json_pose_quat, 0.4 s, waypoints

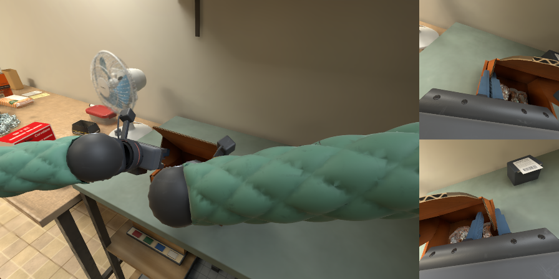R 658 29 127, 88 -2 -48, -4 -100 -4, 26. L 657 218 128, 87 4 -48, 7 -100 4, 2. Base. Camera 307 -101 452, 76 39 -52, 47 -88 3
{"right": {"position": [0.658, 0.029, 0.127], "rotation": [0.007, -0.860, 0.028, -0.509], "gripper": 0.026}, "left": {"position": [0.657, 0.218, 0.128], "rotation": [0.001, 0.860, 0.039, 0.508], "gripper": 0.002}, "base": [0.000, 0.000, 0.000]}

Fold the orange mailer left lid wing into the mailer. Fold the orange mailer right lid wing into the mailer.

{"right": {"position": [0.651, 0.029, 0.131], "rotation": [0.006, -0.860, 0.028, -0.509]}, "left": {"position": [0.655, 0.218, 0.121], "rotation": [0.005, 0.846, 0.038, 0.531], "gripper": 0.000}}
